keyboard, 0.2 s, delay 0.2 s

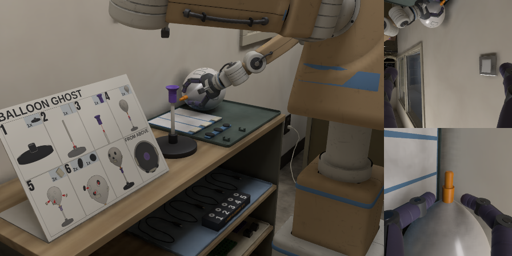R -13 467 1557, -71 50 51, -42 -87 26, 32, tips 0 -24 146, 0 24 147. L -55 130 1118, 0 42 91, -100 0 0, 126, tips 0 75 146, 0 -74 147. Base. Camera 560, 0 36 93, 100 0 0

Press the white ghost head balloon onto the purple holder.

-
